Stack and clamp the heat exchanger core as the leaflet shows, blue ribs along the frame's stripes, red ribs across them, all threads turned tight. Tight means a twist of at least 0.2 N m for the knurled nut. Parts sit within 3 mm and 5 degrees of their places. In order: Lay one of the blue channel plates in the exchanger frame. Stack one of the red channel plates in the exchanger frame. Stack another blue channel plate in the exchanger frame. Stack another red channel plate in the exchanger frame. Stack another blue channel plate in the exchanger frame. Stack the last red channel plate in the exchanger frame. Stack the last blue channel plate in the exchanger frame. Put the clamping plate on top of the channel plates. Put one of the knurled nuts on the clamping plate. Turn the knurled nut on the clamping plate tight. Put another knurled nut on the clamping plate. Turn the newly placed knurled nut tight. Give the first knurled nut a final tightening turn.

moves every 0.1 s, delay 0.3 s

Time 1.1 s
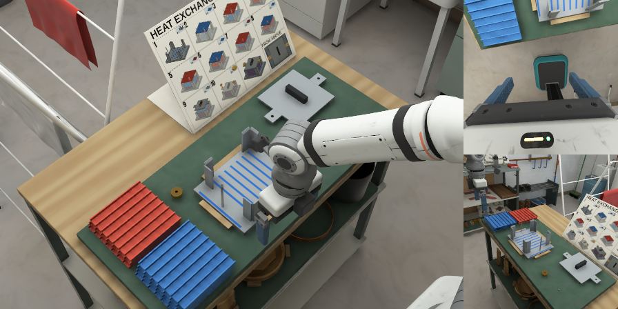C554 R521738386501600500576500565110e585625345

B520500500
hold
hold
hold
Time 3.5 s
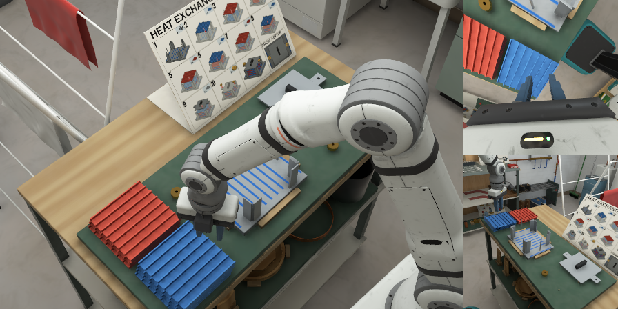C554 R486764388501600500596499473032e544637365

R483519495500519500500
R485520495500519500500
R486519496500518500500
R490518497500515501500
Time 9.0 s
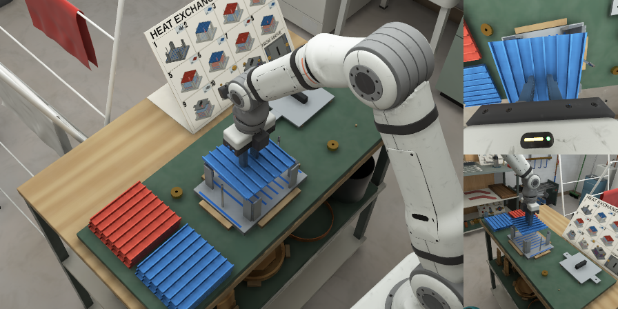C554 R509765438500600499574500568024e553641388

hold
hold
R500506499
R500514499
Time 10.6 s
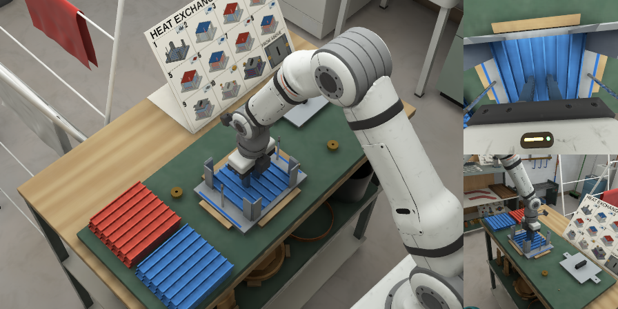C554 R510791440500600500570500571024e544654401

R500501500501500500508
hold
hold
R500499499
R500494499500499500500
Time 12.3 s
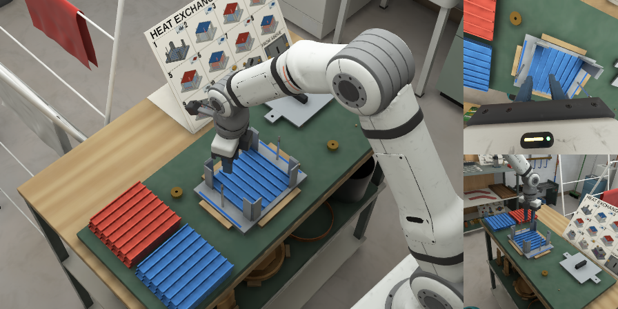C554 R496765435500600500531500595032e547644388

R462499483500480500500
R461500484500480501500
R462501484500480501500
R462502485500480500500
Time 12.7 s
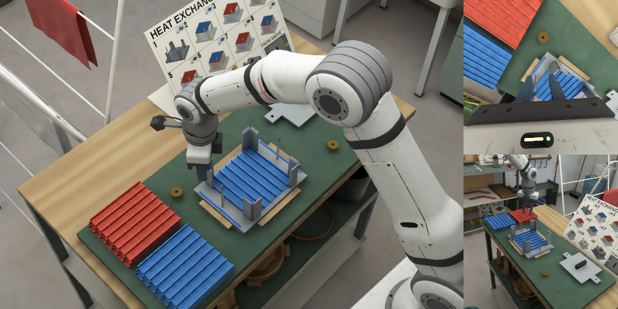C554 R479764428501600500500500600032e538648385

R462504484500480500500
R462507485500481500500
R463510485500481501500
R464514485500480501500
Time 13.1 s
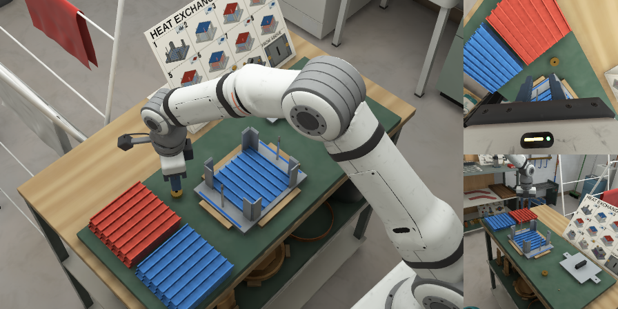C554 R465765423501600500476500597032e532652383

R467519486500480500500
R473526489500480500500
R480531492500481501500
R489528496500485501500
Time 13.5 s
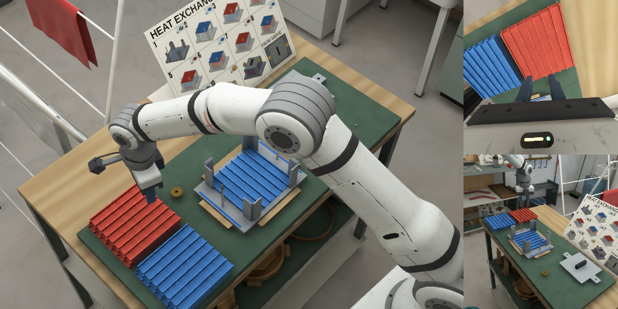C554 R449770416501600500447500585032e520662382

R495520498500490500500
R499510499500495500500
hold
R501500500
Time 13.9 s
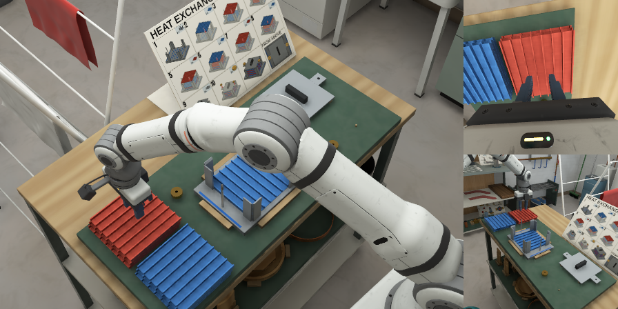C554 R443781414501600500430501572032e514671382

hold
hold
R500504500
R500509500
R499514499
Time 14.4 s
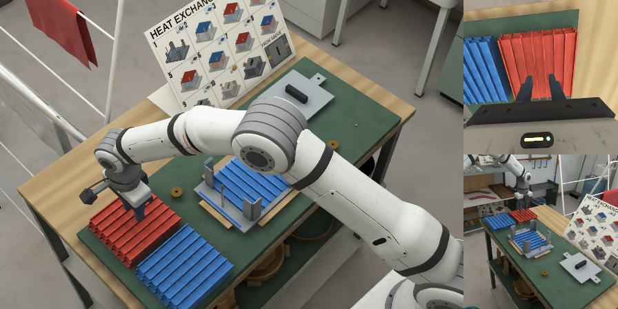C554 R443782414500600500429501570032e513671382

R499515499
R500514500
R500511500
R500507500
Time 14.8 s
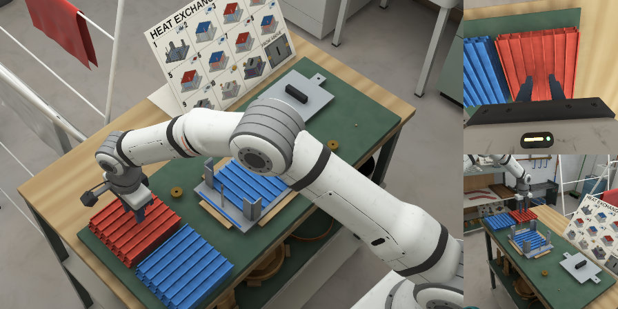C554 R443786414501600500429501571032e512674383

hold
hold
R501501500500500500482
hold
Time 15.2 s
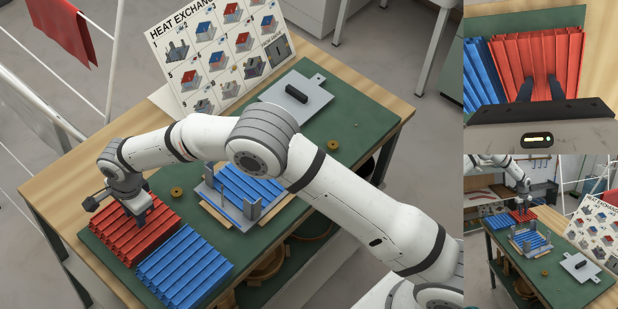C554 R443790414500600500429501571031e511675383

hold
R500501500
hold
hold
R500497500
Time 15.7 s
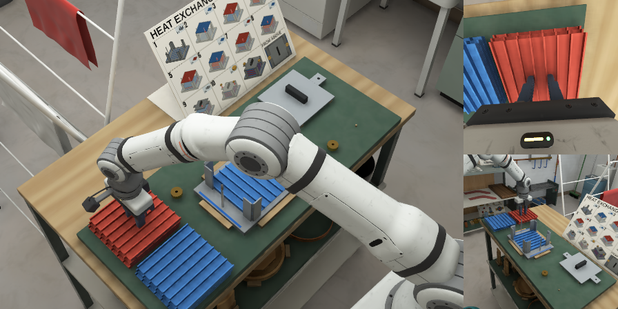C554 R443790414500600500429501571024e511675383

R500490500
R502476501
R506461502
R515453506
R527454511
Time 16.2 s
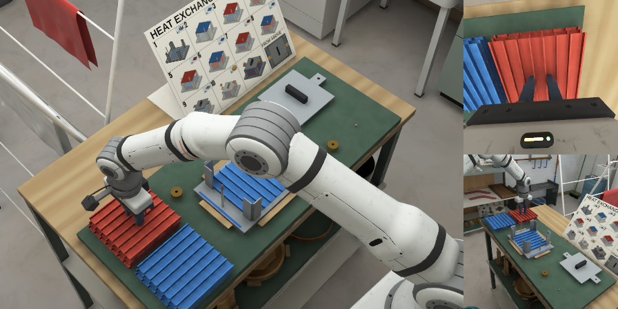C554 R443786414500600500429501571024e512673383

R540463516500500500500
R548473519
R552483521
R553491523
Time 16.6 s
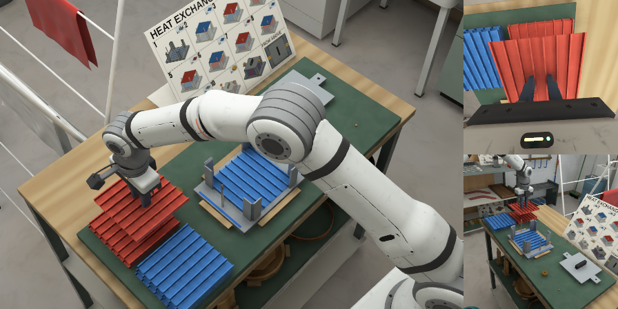C554 R450770417500600500429500571024e519663382

R555496523
R555499523
R555500522
R555501523
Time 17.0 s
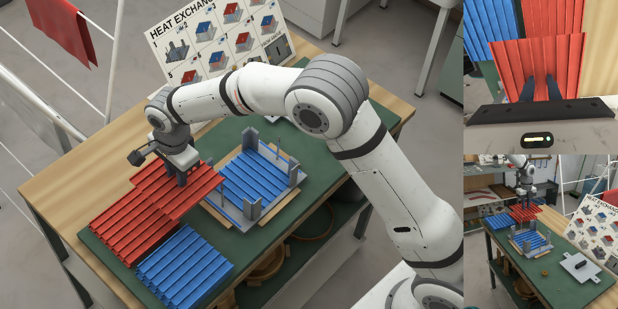C554 R474764427500600500429500570024e536649385

R554500522
R552500521
R543500517
R530500513
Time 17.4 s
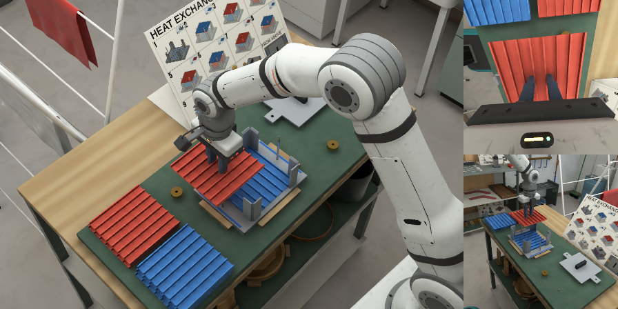C554 R496764435499600499429500570024e547643388

R517500507
R507500503
hold
hold
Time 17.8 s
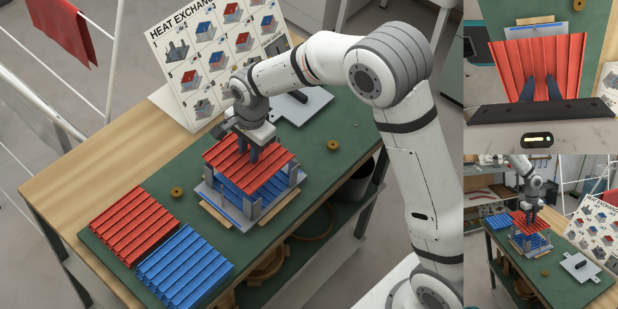C554 R509764440500600499429500570024e553641390

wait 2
R500505499
R500512499
R500522500
R500528500
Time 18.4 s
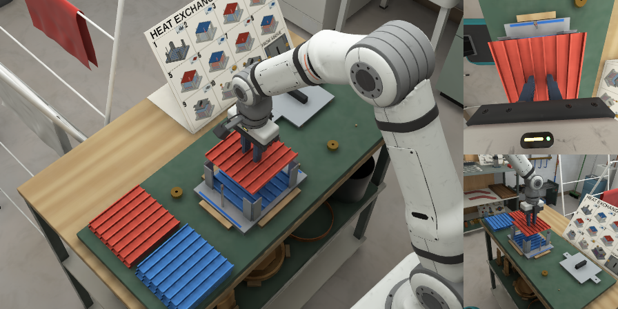C554 R510764441500600500429500570024e554641390

R500531500
R500531500
R500531500
R500529500
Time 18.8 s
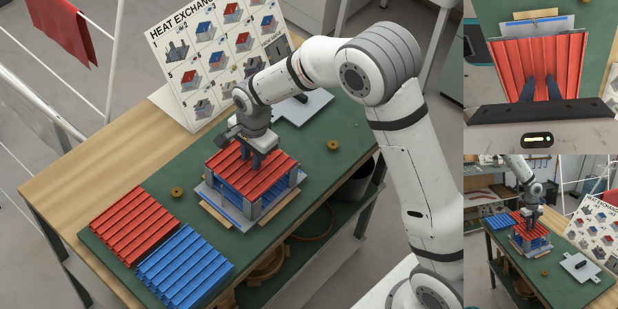C554 R510774441500600499429501570024e551644393

R500521500
R500513500
R501506500
R500502500
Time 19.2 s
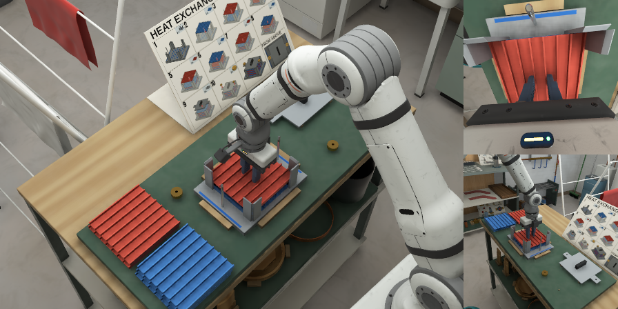C554 R510787441500600499429500570024e545652400

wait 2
R500501500501500500510
R500501500501500500508
hold
R501501499
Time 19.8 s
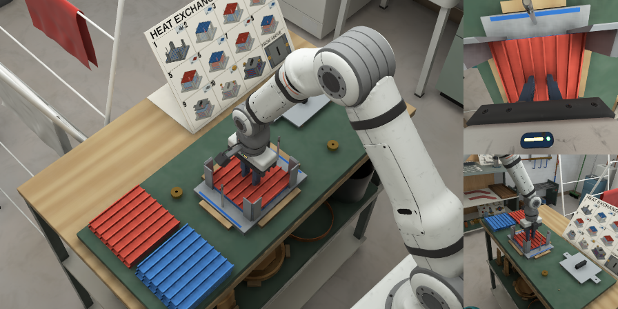C554 R510788441500600499429500570024e545653400

R501496499
R501489499
R499475497
R497460494
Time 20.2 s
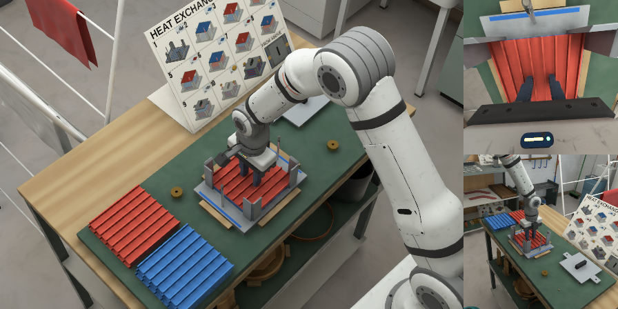C554 R510788441500600500429500570031e545652400

R490452485
R483455473
R476466461
R471479454499500500500
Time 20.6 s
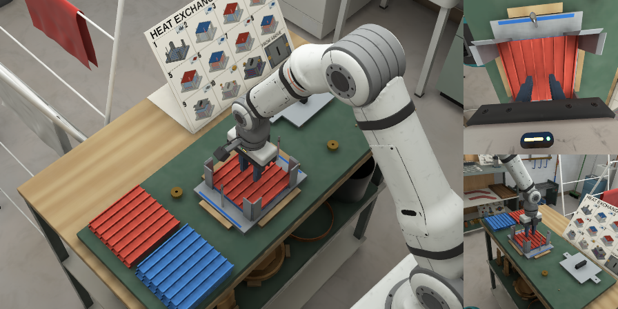C554 R509777439500600501429500570032e549645392

R469490450
R467497448
R467501448
R467503448
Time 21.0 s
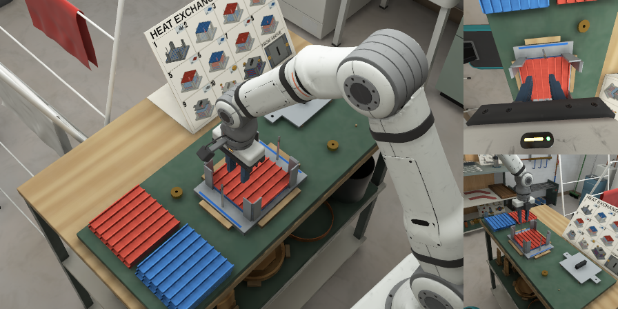C554 R499764424500600500429500570032e549639380

R468508449
R469514450
R472524456
R477534464
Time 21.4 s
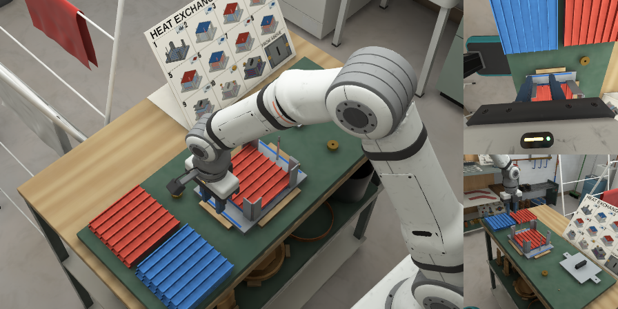C554 R487765406500600501429500571032e544639373

R485537477
R493530489
R498518497
R500508499
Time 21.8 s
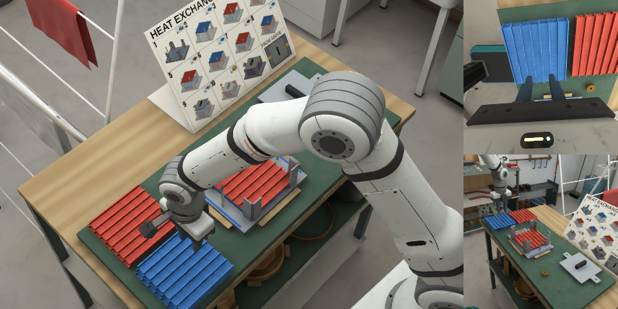C554 R476773388500600501429500571032e533644367

hold
R500500500
hold
hold
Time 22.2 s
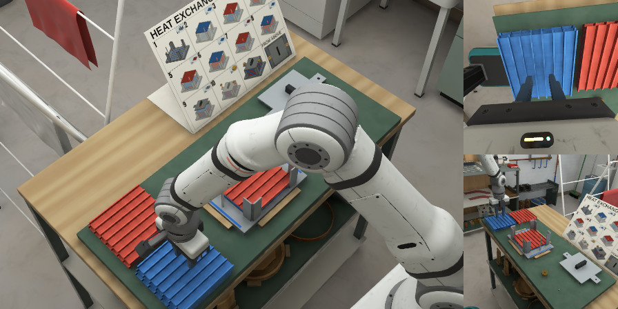C554 R474782385500600500429500570032e527649367

hold
R499504499
R499508498
R499513498
R499515499
R499514499
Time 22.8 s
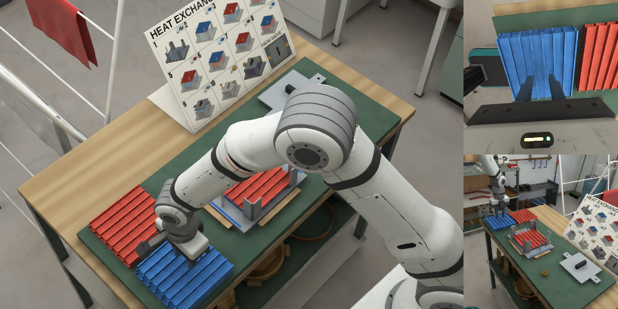C554 R474783385500600500429500570032e527649367

R499512499
R500507500
hold
hold
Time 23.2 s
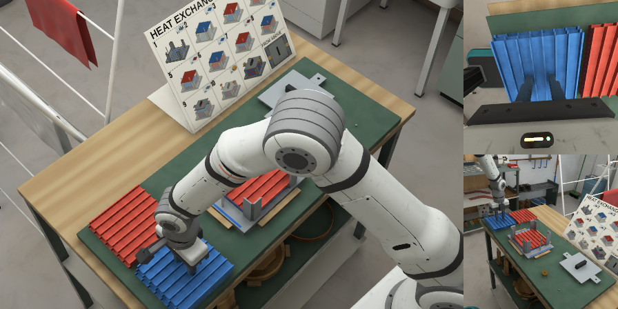C554 R473789384500600500429500570032e523653368

hold
R501501500500500500482
hold
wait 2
R500501500
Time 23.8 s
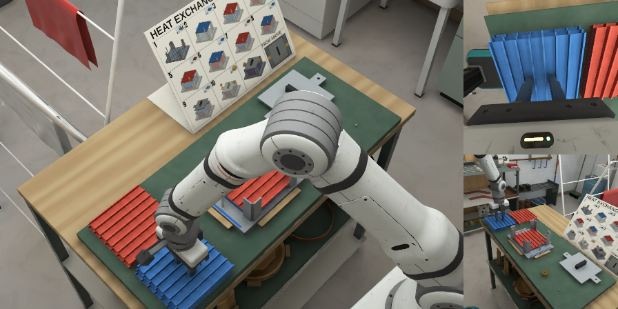C554 R473789384500600500429500570031e523653368

hold
R500497500
R500491500
R500481501500504500500
R501471501500510500500
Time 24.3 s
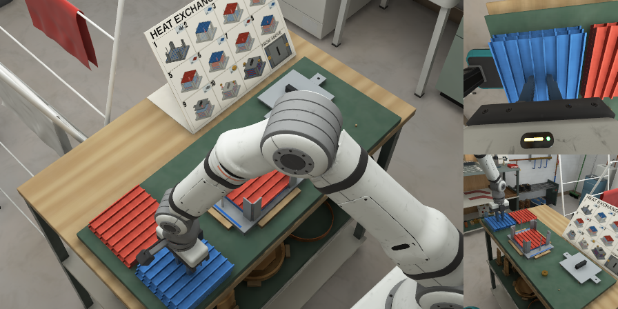C554 R474789384500600500429500570024e523653368

R502466503500515500500
R505465506500518500500
R508468511500519500500
R511471516500520500500
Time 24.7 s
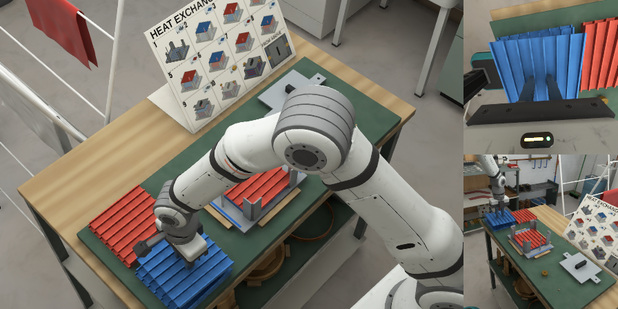C554 R474781385500600500435500576024e527649367

R513476521500520500500
R515481525500520500500
R517487527500519500500
R518491529500519500500
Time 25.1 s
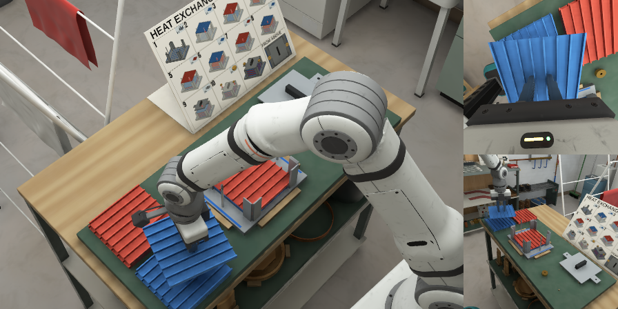C554 R477769389500600500458500591024e536642367

R519495530500520500500
R519498530500520500500
R519500530500520499500
R519501530500520499500
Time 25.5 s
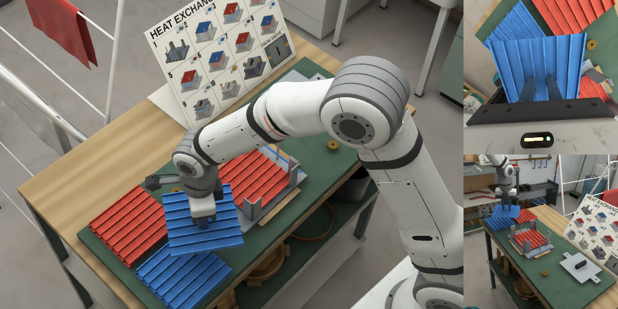C554 R485764402500600500488500599024e543639371

R519500530500520500500
R519500530500520500500
R519500529500520500500
R519501530500519500500
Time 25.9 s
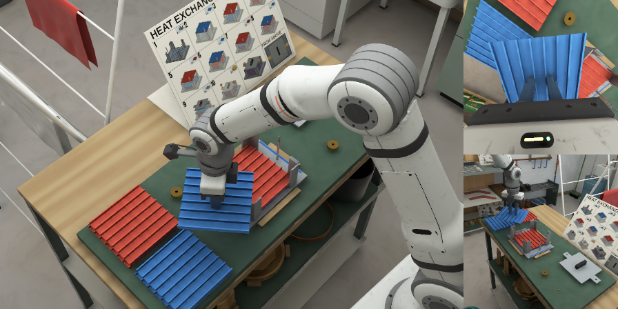C554 R491764412500600500513500599024e546639376

R519500530501519500500
R519500530501520500500
R518500529500520500500
R518500530500520500500
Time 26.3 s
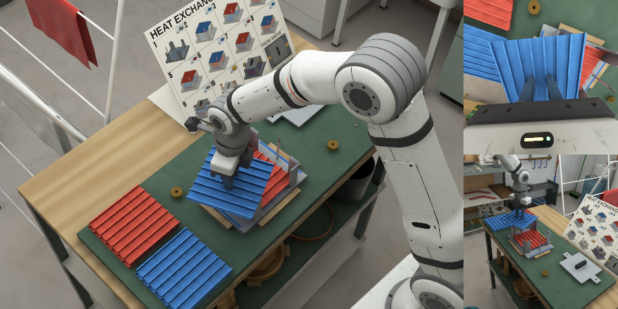C554 R500764426500600500542500591024e550639382

R517500527500517500500
R514500521500513500500
R509500513500508500500
hold
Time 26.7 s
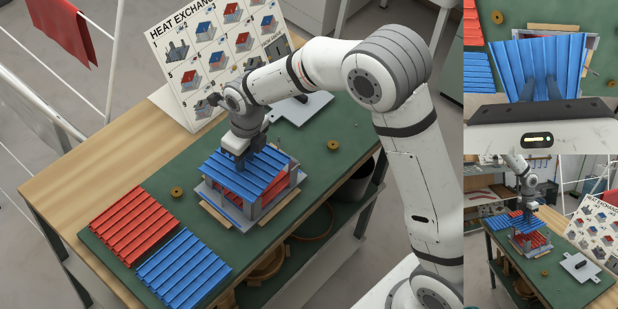C554 R507765437500600500565500576024e553641388

hold
hold
hold
hold
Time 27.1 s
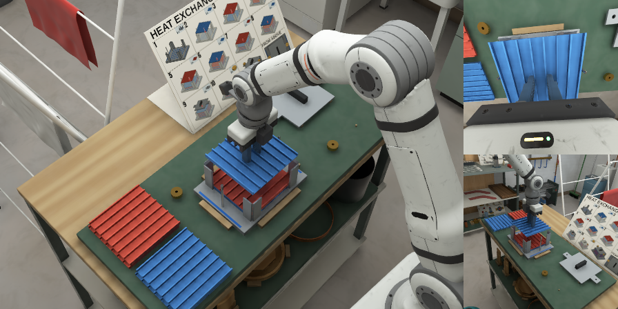C554 R510765441500600500570500571024e554641390

R500507500
R500515500
R500526500
R500532500
R501536499
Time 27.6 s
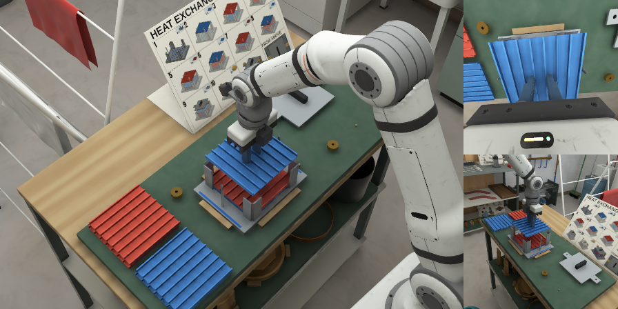C554 R510767441500600500570500571024e553642391

R500534500
R500526500
R500517500
R500508500
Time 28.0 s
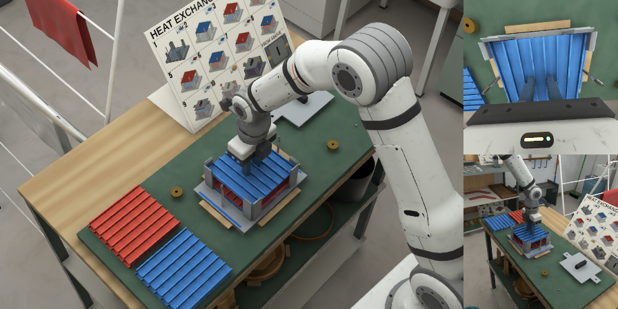C554 R510781440500600499570500571024e548649397

hold
hold
R500501500501500500510
R500501500501500500508
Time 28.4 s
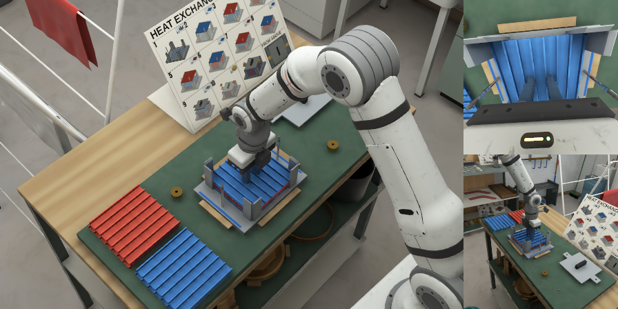C554 R510785441500600499570500571024e546651399

hold
hold
R500499499
R500494500
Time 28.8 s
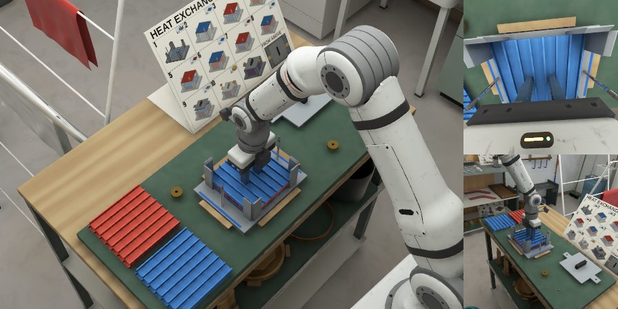C554 R510786441500600500570500571031e546651399

R500485500500499500500
R498473499500494500500
R494465497500488500500
R486465494500483500500
R479469491500481500500
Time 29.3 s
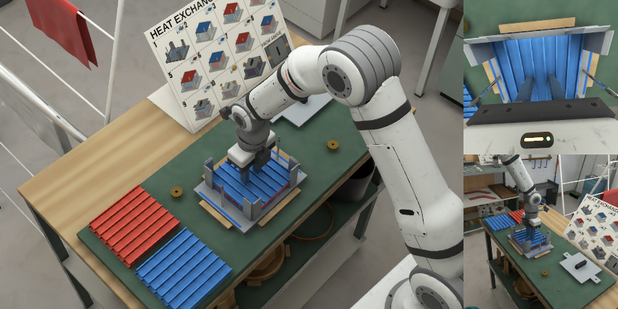C554 R510782441500600500569500572032e548648397

R472476488500480500500
R467481486500480500500
R465488485500480500500
R463493485500480500500
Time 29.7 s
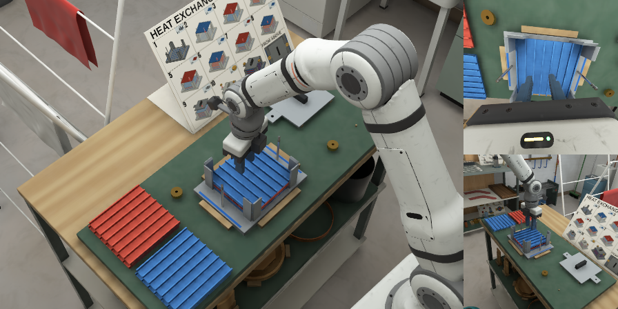C554 R503769438500600500551500586032e549644390

R462497485500480500500
R462499484500480500500
R463500484500480500500
R463500485500480500500
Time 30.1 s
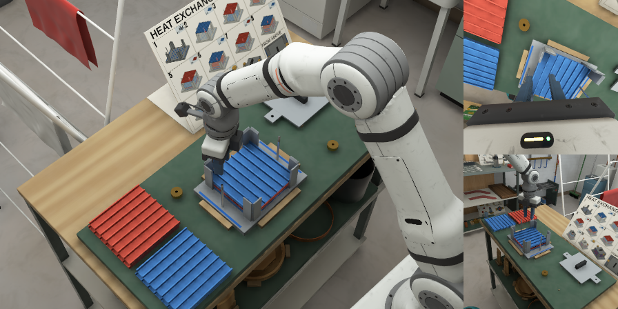C554 R489764432500600500525500597032e542645386

R463501485500480500500
R462502485500480500500
R463504484500481500500
R463506485500481501500
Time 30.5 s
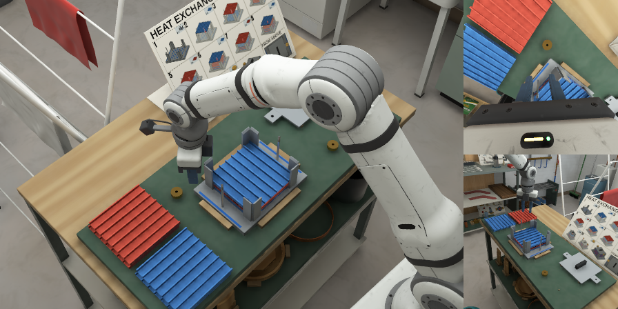C554 R474764426501600500497500600032e534650384

R464510485499480501500
R465513486499480500500
R467518486500480500500
R470523487500480501500
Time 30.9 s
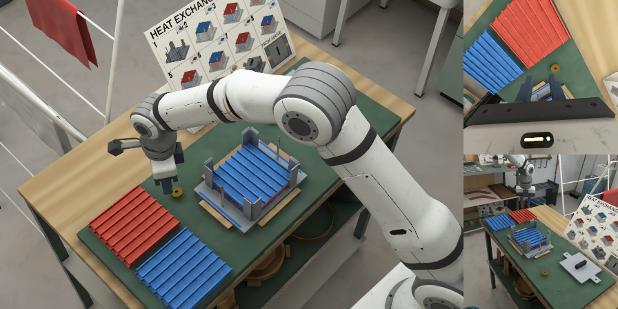C554 R459766420500600500470500595032e525657382

R477530491500480501500
R484533494500481500500
R492529497501485500500
R497521498500490501500
